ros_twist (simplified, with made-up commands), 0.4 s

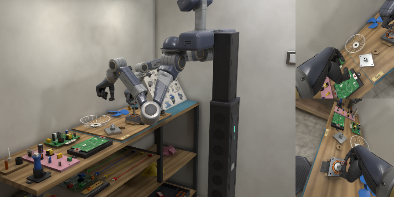R 438 49 949, -17 -2 -98, 33 94 -8, 8, tips 18 30 107, 18 62 108, 6 44 67, -10 42 60, -22 41 54. L 409 335 1041, 0 0 -100, -98 21 0, 12, tips 17 -28 107, 17 -66 108, 6 -43 74, -10 -41 66, -21 -39 60. Base. Camera -680 1646 1476, 52 -82 -24, -84 -53 -2

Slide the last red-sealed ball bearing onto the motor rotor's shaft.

right_twist: {linear: {x: 0.002, y: 0.000, z: -0.062}, angular: {x: 0.00, y: 0.00, z: 0.00}}
right_gripper: {position: 0.005}
right_thumb: {thumb_x: 0.000, thumb_y: 0.000, thumb_z: 0.000}
right_index: {index_x: 0.000, index_y: 0.000, index_z: 0.000}
right_middle: {middle_x: 0.000, middle_y: 0.000, middle_z: 0.000}
right_ring: {ring_x: 0.000, ring_y: 0.000, ring_z: 0.000}
right_little: {little_x: 0.000, little_y: 0.000, little_z: 0.000}
left_twist: {linear: {x: 0.000, y: 0.000, z: 0.000}, angular: {x: 0.00, y: 0.00, z: 0.00}}
left_gripper: {position: 0.012}
left_thumb: {thumb_x: 0.000, thumb_y: 0.000, thumb_z: 0.000}
left_index: {index_x: 0.000, index_y: 0.000, index_z: 0.000}
left_middle: {middle_x: 0.000, middle_y: 0.000, middle_z: 0.000}
left_ring: {ring_x: 0.000, ring_y: 0.000, ring_z: 0.000}
left_little: {little_x: 0.000, little_y: 0.000, little_z: 0.000}
cmd_vel: {linear: {x: 0.000, y: 0.000}, angular: {z: 0.000}}
